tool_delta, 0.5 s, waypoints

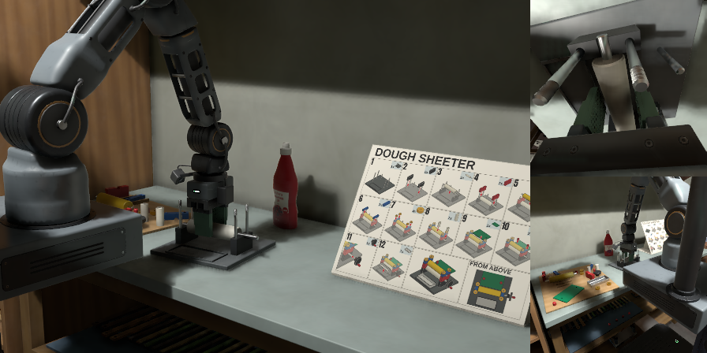R -111 432 1454, 0 100 0, 51 0 86, 40. Base. Camera 483, 0 22 98, 100 0 0

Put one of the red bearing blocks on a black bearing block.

R506500437500500500500 B500500500
